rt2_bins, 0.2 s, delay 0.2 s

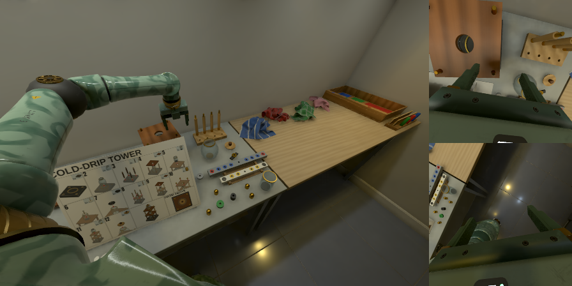R 331 -398 411, 37 -1 -93, -1 -100 0, 110. L 573 420 208, 14 14 -98, 72 -70 0, 86. Base. Head 24 43. Camera 132 33 608, 67 29 -68, 40 -92 0

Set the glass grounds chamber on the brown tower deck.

0 128 128 128 128 128 128 0 127 90 125 128 125 102 55 128 128 128 128 128
